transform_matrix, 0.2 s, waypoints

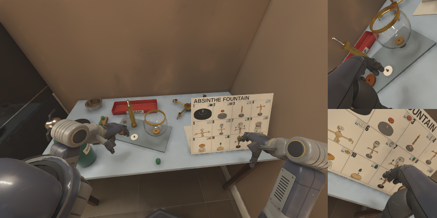R 463 -233 132, 0 0 -100, 98 20 0, 96, tips 15 -12 123, 21 106 124, 4 106 125, -13 107 122, -28 104 102. L 339 310 129, 0 0 -100, -99 10 0, 81, tips 15 1 124, 23 -95 126, 6 -95 125, -10 -40 66, -21 -39 60. Base. Head 18 43. Camera 111 26 617, 70 22 -68, 30 -95 0
right matrix: -0.199 0.980 -0.001 0.463 0.980 0.199 -0.001 -0.233 -0.001 -0.001 -1.000 0.132; gripper: 0.096; thumb: 0.015 -0.012 0.123; index: 0.021 0.106 0.124; middle: 0.004 0.106 0.125; ring: -0.013 0.107 0.122; little: -0.028 0.104 0.102
left matrix: -0.104 -0.995 0.000 0.339 -0.995 0.104 -0.002 0.310 0.002 0.000 -1.000 0.129; gripper: 0.081; thumb: 0.015 0.001 0.124; index: 0.023 -0.095 0.126; middle: 0.006 -0.095 0.125; ring: -0.010 -0.040 0.066; little: -0.021 -0.039 0.060
base: 0.000 0.000 0.000
head: 0.308 0.746

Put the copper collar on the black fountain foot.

left matrix: 0.008 -1.000 -0.001 0.349 -1.000 -0.008 0.001 0.327 -0.001 0.001 -1.000 0.128; gripper: 0.082; index: 0.024 -0.096 0.126; ring: -0.010 -0.041 0.066
